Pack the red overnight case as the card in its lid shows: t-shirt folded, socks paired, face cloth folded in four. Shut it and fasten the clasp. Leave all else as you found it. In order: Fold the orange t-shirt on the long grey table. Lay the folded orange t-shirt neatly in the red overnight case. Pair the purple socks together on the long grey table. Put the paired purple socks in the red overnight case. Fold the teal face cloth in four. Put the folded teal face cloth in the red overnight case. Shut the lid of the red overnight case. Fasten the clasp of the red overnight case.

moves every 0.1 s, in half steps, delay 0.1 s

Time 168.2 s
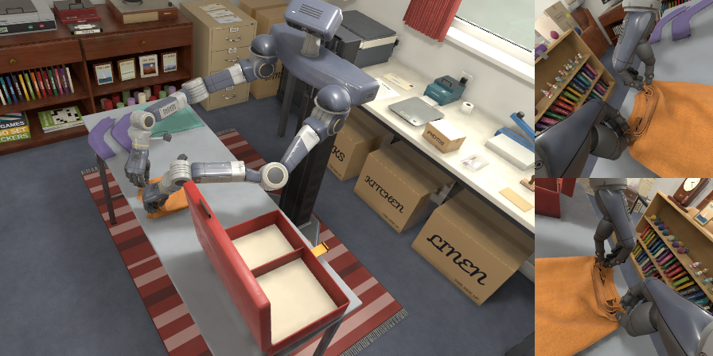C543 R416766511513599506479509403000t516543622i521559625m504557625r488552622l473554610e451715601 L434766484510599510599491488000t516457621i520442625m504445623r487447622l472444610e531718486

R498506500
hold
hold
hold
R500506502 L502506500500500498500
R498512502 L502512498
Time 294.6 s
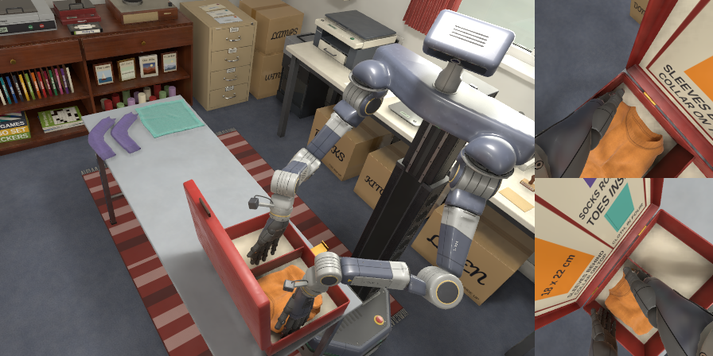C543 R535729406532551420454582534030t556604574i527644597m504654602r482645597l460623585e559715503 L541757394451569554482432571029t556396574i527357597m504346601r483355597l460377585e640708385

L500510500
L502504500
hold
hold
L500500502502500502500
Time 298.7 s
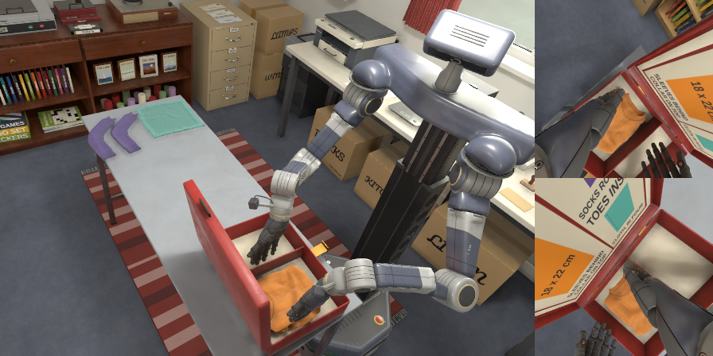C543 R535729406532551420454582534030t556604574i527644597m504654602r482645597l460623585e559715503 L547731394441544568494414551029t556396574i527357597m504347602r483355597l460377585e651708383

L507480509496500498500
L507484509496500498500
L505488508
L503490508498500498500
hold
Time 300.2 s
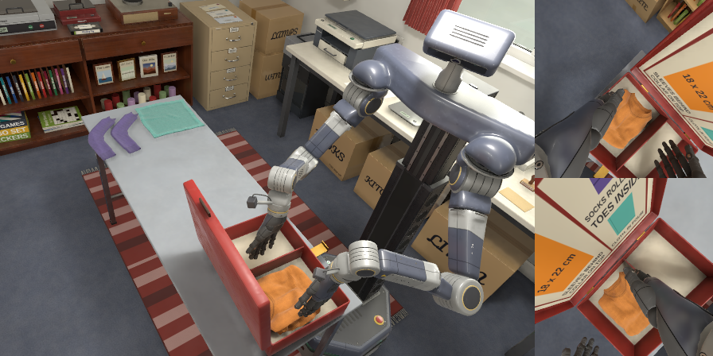C543 R534726410539557428450579536030t556604574i527644597m504654602r482645597l460623585e555712501 L552724394451555568490419558029t556396574i527357597m504347602r483355597l460377585e648701377

R499494512508490501500 L508494497496508494500
R499492514508490501500 L508494497495508492500
R497492516508490501500 L508494495495508492500
R497490514508488501500 L508496495495508492500
R497492514510488501500 L508494495495510492500
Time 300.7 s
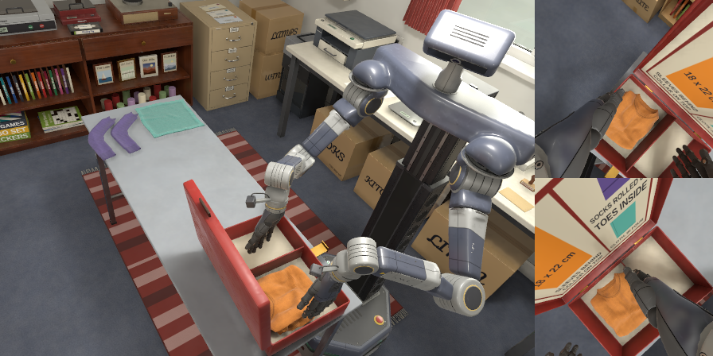C543 R534724413545563436447576537030t556604574i527644597m504654602r482645597l460623585e551709499 L554722393460561569489422562029t556396574i527357597m504347602r483355597l460377585e645697374

R499492516512488501500 L510494495495510490500
R499492516512486501500 L510494495493510489500e483468483
R497492516512486499500 L512494495493512489500
R497492516512484499500 L512494495493512487500
R497494518512484501500 L513496493493512487500
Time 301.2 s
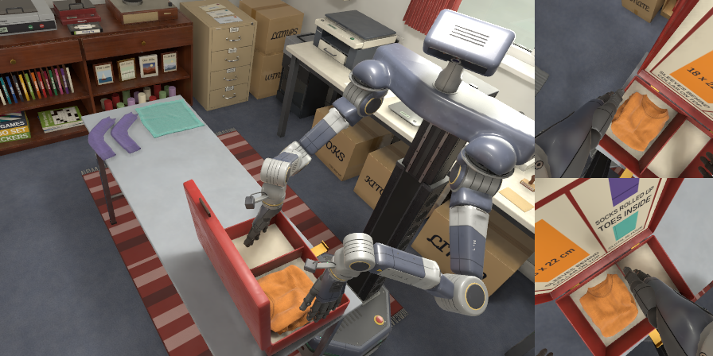C543 R533722418552569450442572538030t556604574i527644597m504654602r482645597l460623585e547704497 L557720391473568568488427568029t556396574i527357597m504347602r483355597l460377585e641691371

R499494518514484501500 L513496493493512487500
R499496520514482501500 L512496495491514487500e481460483
R499498520512482505500 L512498495489516491500e492454477
R497500520507482509500 L512500495488520497500e499466484
R499500520503482512500e481484515 L514500495488522501500
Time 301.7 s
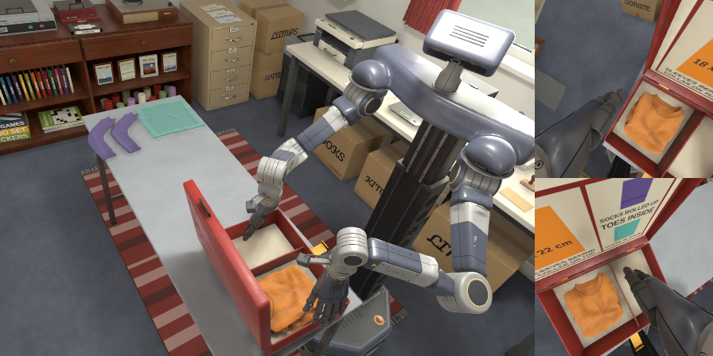C543 R532721423557576468434566536030t556604574i527644597m504654602r482645597l460623585e544701496 L561719388490576564490435575029t556396574i527357597m504347602r483355597l460377585e639682367

R500498522503482514500e474482524 L517500493488524503500
R498498524503482514500e474480526 L519500493486526505500
R498500522503482514500e474480526 L518500495486526505500
R498500522503482514500e476478526 L517500493486526505500
R500500524503480514500e476478526 L518502495486528505500
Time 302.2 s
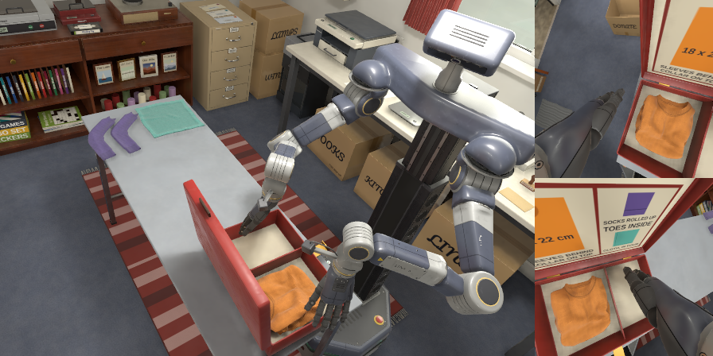C543 R531721429551584480420555525030t556604574i527644597m504654602r482645597l460623585e537696504 L566719386502583555512445583029t556396574i527357597m504347602r483355597l460377585e644680365

R500500524503480516500e476474528 L519502493484528505500
R500500524503478516500e476472528 L518500495483528507500
R500500524503478516500e476468528 L518500495483530507500
R500500524503478516500e476466528 L518502497484530505500
R500500524503478516500e476464528 L518502497484530505500
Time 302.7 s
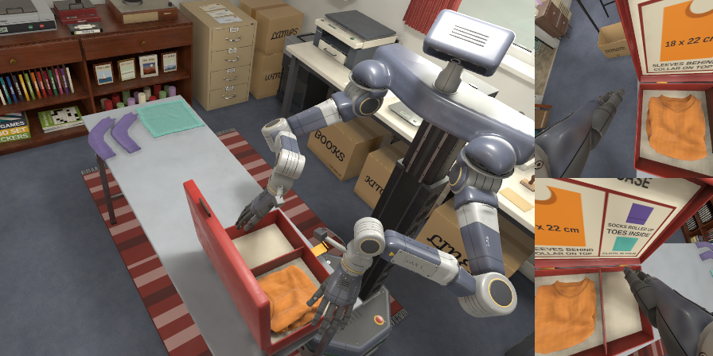C543 R531721435540591491409541509030t556604574i527644597m504654602r482645597l460623585e531689512 L571720383511591540538459583029t556396574i527357597m504347602r483355597l460377585e650678363

R500500524503478518500e478464526 L518502497482530505500
R500500524503478518500e484472525 L516502499481532507500
R500500524503476516500 L514502501483532507500
R500500524503476516500 L514504501486532505500e524504502
R500502524501476516500 L512504503485532507500
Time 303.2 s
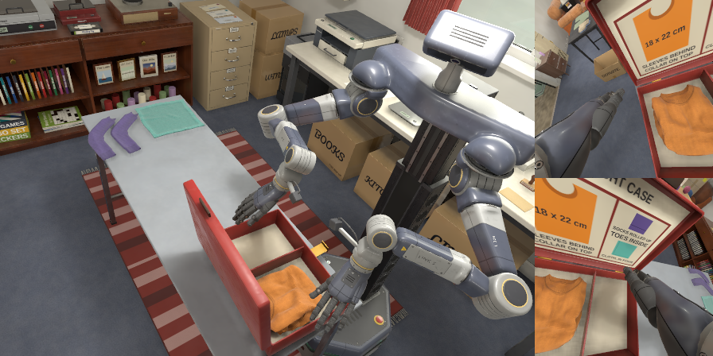C543 R530721442526597501404526489030t556604574i527644597m504654602r482645597l460623585e528684520 L575720382515597520563475573029t556396574i527357597m504347602r483355597l460377585e658678363

R498502526499474512500 L512504503489532507500
R498502526497474510500 L512504503495534508500
R498504526495472508500 L512504503497534508500
R498504526495472508500 L512504501497534510500
R498504526495474508500 L510504503497534510500
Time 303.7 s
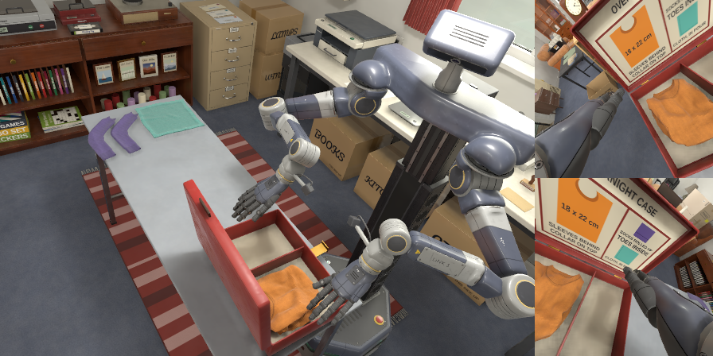C543 R529721449514599504408515464030t556604574i527644597m504654602r482645597l460623585e529684533 L578721382512599509585485551029t556396574i527357597m504347602r483355597l460377585e669680365

R498506526496474506500 L510506503497534508500e536492505
R498506524496474506500e518506549 L510506503497534508500
R498506524495474508500 L508504503497532508500
R498506522495474508500 L508504503497532508500
R498506522498474506500 L508506503497530508500
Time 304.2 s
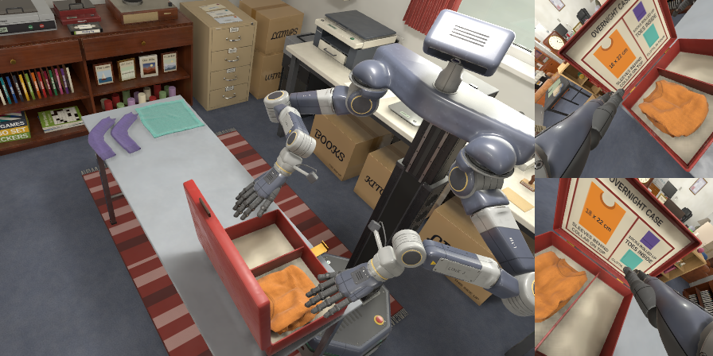C543 R527722455507600503419507442030t556604574i527644597m505654602r482645597l460623585e535686548 L579722382507600503598493521029t556396574i527357597m504347602r483355597l460377585e679679367

R499506520498476506500 L506506502497530508500
R497504518496478506500 L504504500498530506500
R497504516496478506500 L504504500498528506500
R499506516498478506500 L502504502498528506500
R499504516498478504500 L502504502500526502500
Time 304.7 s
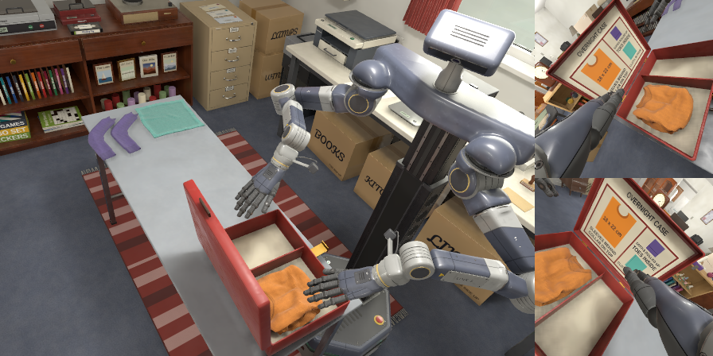C543 R526723459501600501434501425030t556604574i527644597m505654602r482645597l460623585e540685558 L580723382501600500600499493029t556396574i527357597m504347602r483355597l460377585e683680369

R499502514498478500500 L502502504500526500500
R497504512500478498500e502476522 L500504504500526500500
R497504512500480500500e501474518 L498504506500524500500
R499502512500482500500 L498502506500522500500
R499502510500482500500 L497502508500520500500
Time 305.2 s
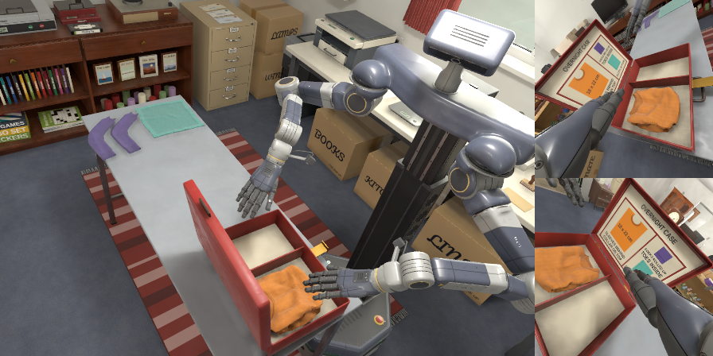C543 R525723463500600500451500413030t556604574i527644597m505654602r482645597l460623585e542680565 L580723383500600500595500469029t556396574i527357597m504347602r483355597l460377585e680679368

R499504508500482500500 L497504508500520500500
R499504510500482500500 L497504508500520500500e485492491
R499504510500484500500 L498502506500518500500
R499502508500486500500 L498502506500516500500
R500502506500488500500 L497502508500516500500
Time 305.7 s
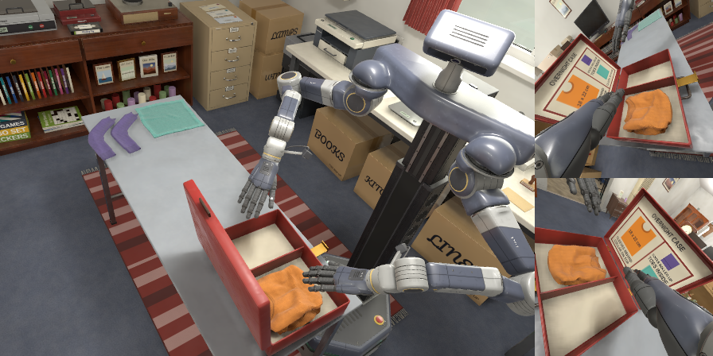C543 R525724465500600500466500406030t556604574i527644597m505654602r482645597l460623585e543677567 L578724384500600500588500452029t556396574i527357597m504347602r483355597l460377585e677679366

R500502506500488500500 L497502508500514500500
R502502506500488500500 L498502506500512500500
R500502506498488500500 L499502508500514500500
R500502506500488500500 L499502508500512500500
R502502504500490500500 L498502506500512500500
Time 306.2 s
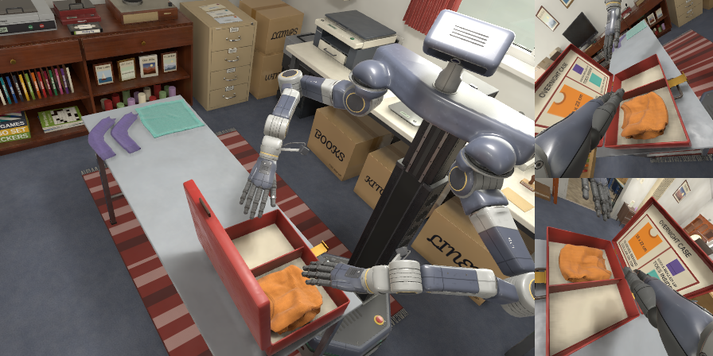C543 R524724466500600500478500403030t556604574i527644597m505654602r482645597l460623585e544676568 L578724386500600500580500440029t556396574i527357597m504347602r483355597l460377585e673679366

R502502504500490500500e496488502 L498502506500512500500
R500502504500492500500 L498502506500510500500
R500502504500492500500 L498502506500508500500
R502502504500492500500 L500502506500510500500
R502502504500492500500 L500502506500510500500
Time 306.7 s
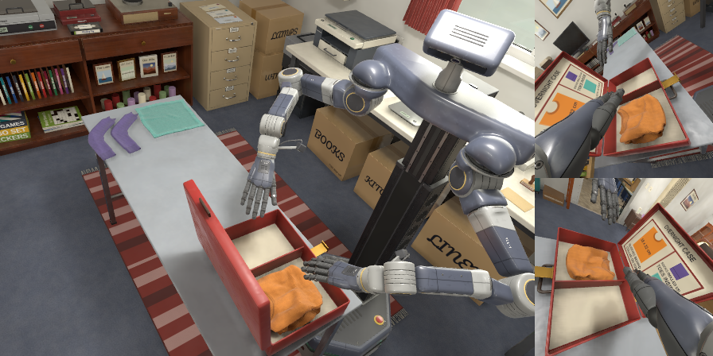C543 R524724467500600500486500401030t556604574i527644597m505654602r482645597l460623585e544675569 L576724388500600500574500433029t556396574i527357597m504347602r483355597l460377585e670679365

R502502504500492500500 L500502504500508500500
hold
L502502502500502500500
hold
hold
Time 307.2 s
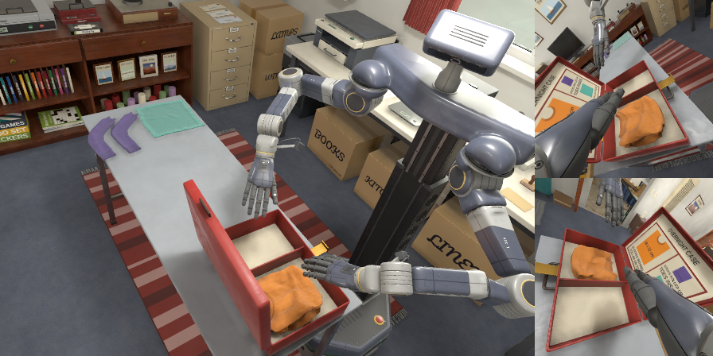C543 R524724467500600500491500400030t556604574i527644597m505654602r482645597l460623585e544675569 L576724388500600500570500429029t556396574i527357597m504347602r483355597l460377585e669679365

hold
Lt510507504i499505505m500502502
Lt522532520i497514514m500511510r501506506l501501502
Lt515562538i496524520m500524517r502516514l504505507
Lt482585545i495531521m500538520r504525518l508512512
Lt442587532r504526516l509514513
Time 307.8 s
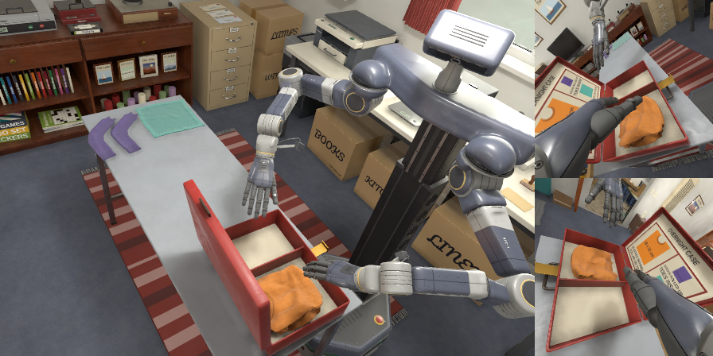C543 R524724467500600500491500400030t556604574i527644597m505654602r482645597l460623585e544675569 L576724388500600500570500429061t573451610i523380617m504371619r485370611l464382592e669679365

Lt444561513m500519506r503522511l507509508
Lt468530500i500506502m500511501r501514506l504505504
Lt488512497l502505503
Lt495504498m500504500
Rt510492504i499495505m500497502r500500501 Lt496502499r500501500
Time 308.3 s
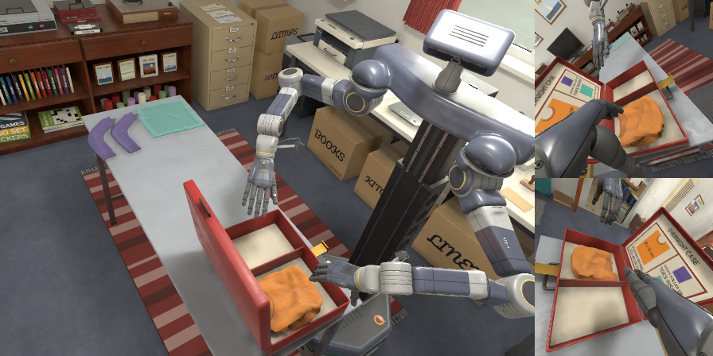C543 R524724467500600500491500400030t556604574i527644597m505654602r482645597l460623585e544675569 L576724388500600500570500429096t517511623i521395624m504394625r487392622l472397603e669679365

Rt522467520i497488512m500487511r501495506l501499502
Rt514437538i495473522m500470519r502486513l503495506 Li500500501
Rt481415545i496473520m499466518r504472520l507488512
Rt442413531i497480513m499471511r504476516l509488512
Rt449442513i499485507m500481505r503484509l508487510
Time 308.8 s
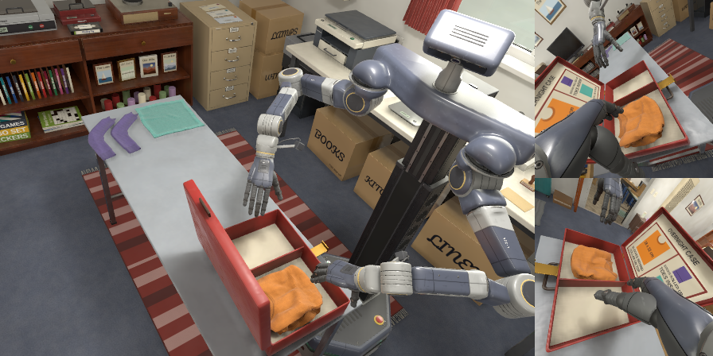C543 R524724467500600500491500400082t552519624i522614621m504617623r486620616l467613596e544675569 L576724388500600500570500429096t515512623i521396625m504394625r487393622l472399604e669679365

Rt465470500m500489503r501486505l505492506
Rt487489497l502495503 Li500498499
Rt493496499l501500500
B500499500
B501495500
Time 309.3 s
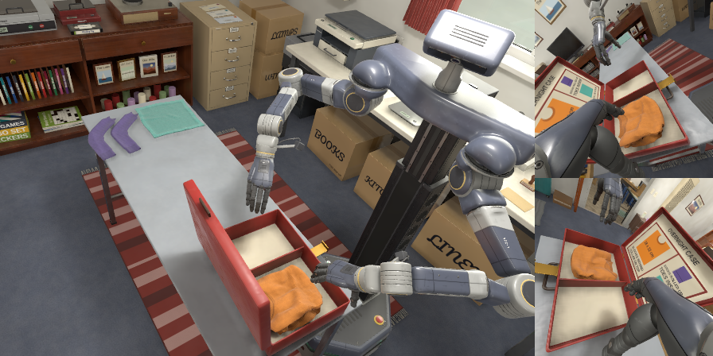C543 R524724467500600500491500400096t516488623i521606624m504606626r487607621l472602604e544675569 L576724388500600500570500429096t515512623i521398625m504394625r487393622l472399604e669679365

B502490500
B503484500
B504479500
L498500506 B505473500
B506469500
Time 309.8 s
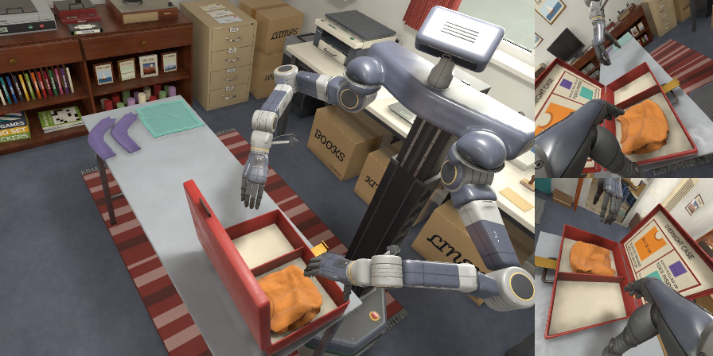C543 R517724474500600500491500400096t516488623i521606624m504606626r487607621l472602604e537675576 L569724395500600500570500429096t515512623i521398626m504394625r487393622l472398604e661679372

B507464500
B507460500
B508455500
R500502504 B509451500
B510448500
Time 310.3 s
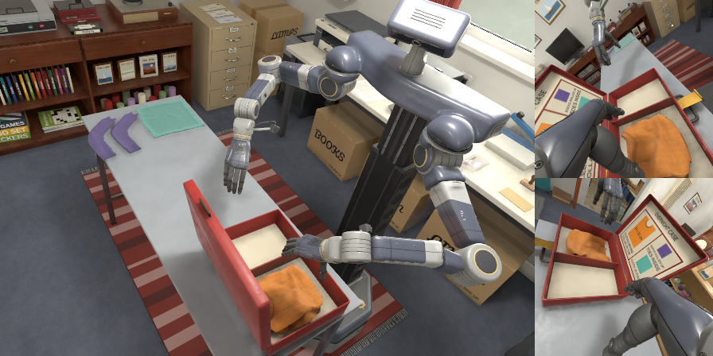C543 R501724491500600500491500400096t516488623i521606624m504606626r487607621l472602604e520675592 L553724411500600500570500429096t515512623i521398626m504394625r487393622l472398604e645679388

B510445500
B511441499
B512438499
B512436500
B512434500
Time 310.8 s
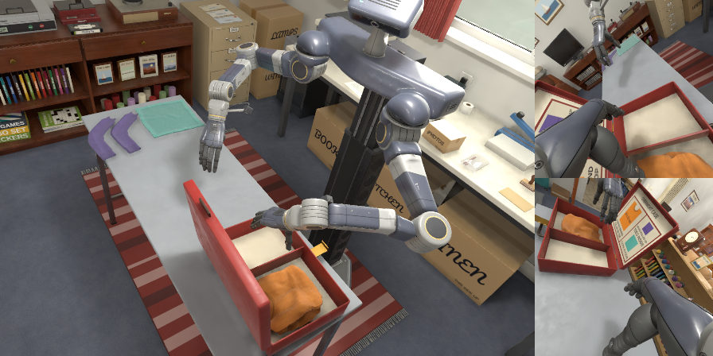C543 R476724514500600500490500400096t516488623i521606624m504606626r487607621l472602604e496675616 L528724435500600500570500429096t515512623i521398626m504394625r487393622l472398604e621679412

B512432500
B513431500
B513430500
B513430500
B513430500
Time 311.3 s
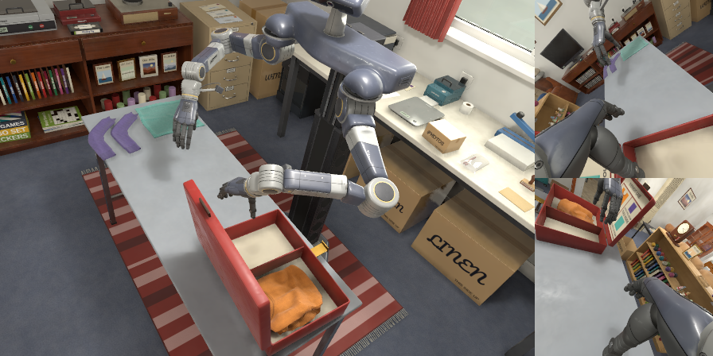C543 R449724542500600500490500400096t516488623i521606624m504606626r487607621l472602604e469675643 L501724463500600500570500429096t515512623i521398626m504394625r487393622l472398603e593679439

B513430500
B513431500
B513432500
B512434499
B511436499
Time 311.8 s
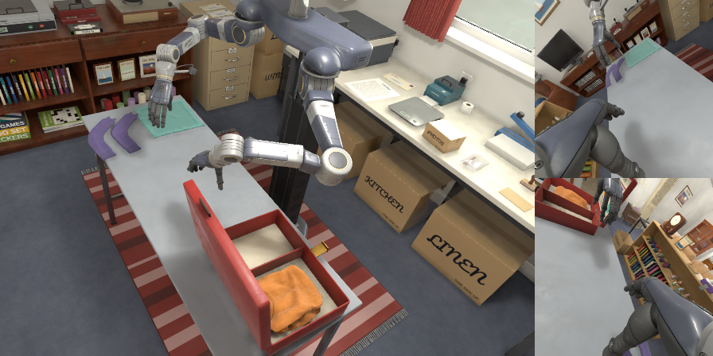C543 R421724569500600500490500400096t516488623i521606624m504606626r487607621l472602604e441675670 L473724490501600500570500429096t515512623i521398626m504394625r487393622l472398603e566679466

B511438500
B511441500
B511445500
B510448500
B509451500
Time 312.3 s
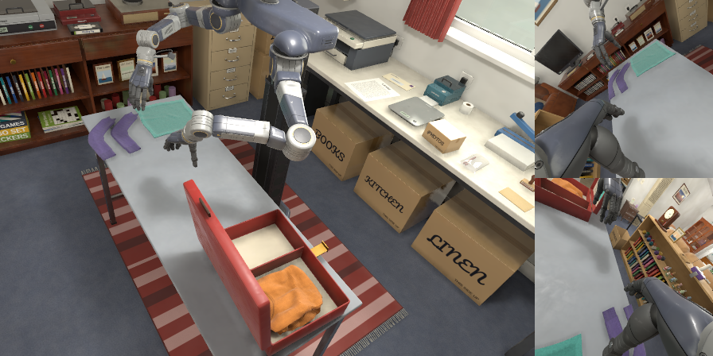C543 R398724592500600500490500400096t516488623i521606624m504606626r487607621l472602604e418675693 L450724513501600500570499429096t515512623i521398625m504394625r487393622l472397603e543679489

B508455500
B507460500
B507465500
B506470500
B505474500
